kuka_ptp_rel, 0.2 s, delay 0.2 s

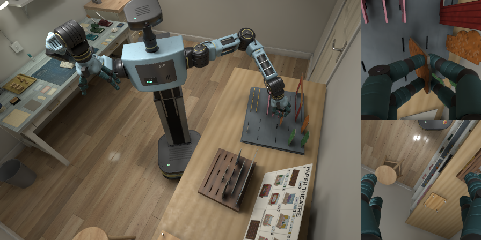R joints -21 147 64 81 -37 115 136, 367 -184 630, 0 0 -100, 0 100 0, 112, tips 19 -66 131, 19 66 131, -19 66 131, -19 -66 131. L joints 90 116 -111 101 -114 58 62, 277 663 155, 14 33 -93, 37 86 36, 0, tips 19 13 131, 19 -2 127, -19 -1 127, -19 14 131. Torso joints 830. Base. Camera 998 146 1162, -61 -5 -79, 8 99 -13

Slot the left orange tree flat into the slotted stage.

L: PTP_REL {A1 -0.29, A2 -0.01, A3 0.59, A4 2.52, A5 -1.01, A6 1.26, A7 2.21}
